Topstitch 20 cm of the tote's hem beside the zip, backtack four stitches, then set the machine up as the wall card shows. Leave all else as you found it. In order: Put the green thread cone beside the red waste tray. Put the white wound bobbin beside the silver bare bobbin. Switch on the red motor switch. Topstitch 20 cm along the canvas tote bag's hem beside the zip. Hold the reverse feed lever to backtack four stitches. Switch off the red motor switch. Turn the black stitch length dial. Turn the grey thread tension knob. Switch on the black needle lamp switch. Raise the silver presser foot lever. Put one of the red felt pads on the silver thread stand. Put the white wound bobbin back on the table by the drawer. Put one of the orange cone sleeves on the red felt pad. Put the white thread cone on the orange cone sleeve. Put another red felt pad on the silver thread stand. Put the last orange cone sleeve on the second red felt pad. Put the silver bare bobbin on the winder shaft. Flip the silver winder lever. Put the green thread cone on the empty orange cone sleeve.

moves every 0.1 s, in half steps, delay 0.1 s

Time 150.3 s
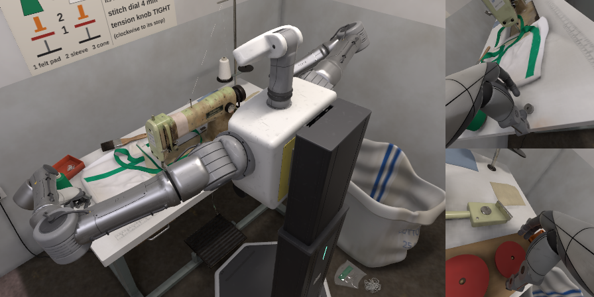C541 R558745579500600500514500599090t510498634i525604635m507604635r489544572e624641567 L358746446500600500451500413018t516473622i518425623m507453581r489457571e399667366

R502524501
R502510499
hold
hold
Rt500503500i500497500m500498500
Rt501506500i500494500m500494500
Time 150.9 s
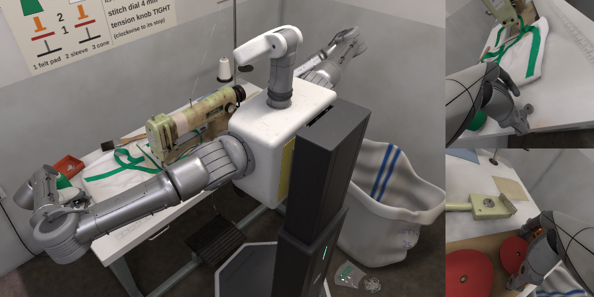C541 R559750579500600500514500599089t510498634i525604635m507604635r489544572e623647568 L358746446500600500451500413018t516473622i518425623m507453581r489457571e399667366

Rt501509500i500491500m500491500
Rt502510500i500490500m500489500
Rt500501500i500494500m500495500
Rt500502500i500499500m499500500
Rt500508500i500498500m500499500r500500498
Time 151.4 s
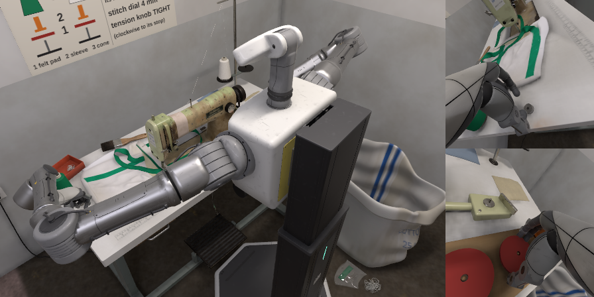C541 R559750579500600500514500599074t511505633i526595635m507595635r489544572e623647568 L358746446500600500451500413018t516473622i518425623m507453581r489457571e399667366

Rt501514501i500496501m500497500r500500497
Rt501514500i499494500m500495499r500500497
Rt500512500m500494499r500500497
Rt500512500i499492500m500493500r500500497
Rt500512500m500493500r500500497
Rt500513500r500500497
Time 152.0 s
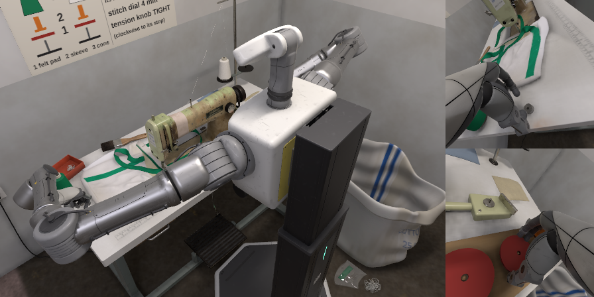C541 R559750579500600500514500599072t511507634i526595635m507595635r489544567e623647568 L358746446500600500451500413018t516473622i518425623m507453581r489457571e399667366

Rt500513499r500501497
Rt500513499i499494500r500501497
Rt500513499r500501497
R501498498t500513500r500501497
Rt500513500
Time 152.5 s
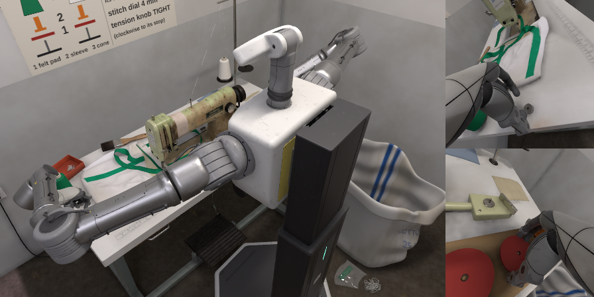C541 R559750579500600500514500599071t511507634i526594635m507595635r489545563e623647568 L358746446500600500451500413018t516473622i518425623m507453581r489457571e399667366

Rt500513500r500501499
Rt500513500r500501499
Rt500513500
Rt500513500 L501508496
Rt500513500 L503524497
Rt500513500 L503530497
